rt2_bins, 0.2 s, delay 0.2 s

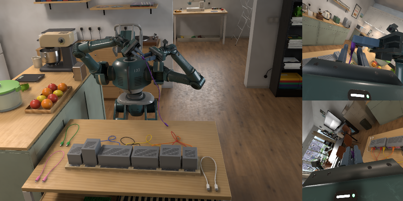R 437 139 550, 67 69 -26, 46 -67 -59, 11. L 419 157 527, 70 -72 -4, -69 -68 25, 28. Base. Camera 1986 354 1020, -89 -10 -44, -9 100 -4

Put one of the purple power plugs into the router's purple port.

0 128 128 128 128 128 128 255 128 128 128 128 128 128 255 128 128 128
